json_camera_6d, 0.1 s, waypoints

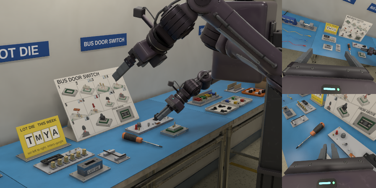R 87 110 1620, -74 67 0, -23 -26 94, 14. L -28 -71 956, -55 48 68, 59 -36 73, 110. Base. Camera 1510, 0 -97 -26
{"right": {"position": [0.087, 0.110, 1.620], "rotation": [-0.627, -0.698, -0.347, -0.233, -0.256, 0.938], "gripper": 0.014}, "left": {"position": [-0.028, -0.071, 0.956], "rotation": [-0.595, -0.800, 0.082, 0.586, -0.362, 0.725], "gripper": 0.110}, "base": [0.000, 0.000, 0.000]}

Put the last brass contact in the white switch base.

{"right": {"position": [0.078, 0.109, 1.620], "rotation": [-0.634, -0.714, -0.296, -0.147, -0.264, 0.953], "gripper": 0.014}, "left": {"position": [-0.028, -0.071, 0.956], "rotation": [-0.593, -0.801, 0.081, 0.586, -0.361, 0.725], "gripper": 0.110}, "base": [0.000, 0.000, 0.000]}
